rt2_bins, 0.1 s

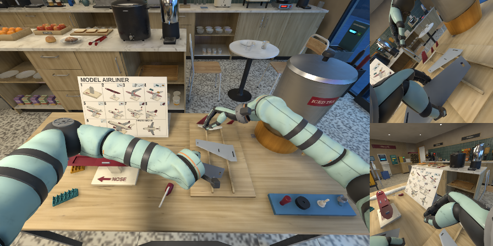R 489 -79 226, -31 67 -67, 91 42 0, 0, tips 12 35 104, 18 42 105, 3 41 105. L 379 -36 120, -1 -2 -100, -98 18 0, 57, tips 11 -5 104, 18 -75 105, 3 -74 105. Base. Head 0 42. Camera 106 -2 631, 70 0 -71, 0 -100 0

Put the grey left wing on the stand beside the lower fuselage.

0 125 145 128 128 128 128 255 128 128 128 128 128 128 128 128 128 126 145 131 128 128 114 122 129 128 128 128 128 128 128 128 128 128 128 128 128 128
